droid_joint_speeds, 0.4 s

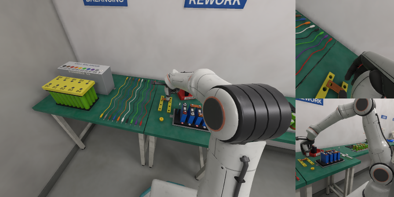R joints -18 18 102 -39 29 37, 704 171 44, 5 -1 -100, 100 -4 5, 17, tips 24 39 155, 24 94 157, 9 61 105, -14 57 94, -30 55 85. Torso joints 353. Base. Camera 23 176 626, 72 16 -67, 22 -98 0

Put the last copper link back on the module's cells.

[-0.02, 0.08, -0.01, -0.11, -0.06, 0.17, 0.87, 0.000, 0.000, 0.000, 0.000, 0.000, 0.000, 0.000, 0.000, 0.000, 0.000, 0.000, 0.000, 0.000, 0.000, 0.000, 0.000, 0.000, 0.000, 0.000]
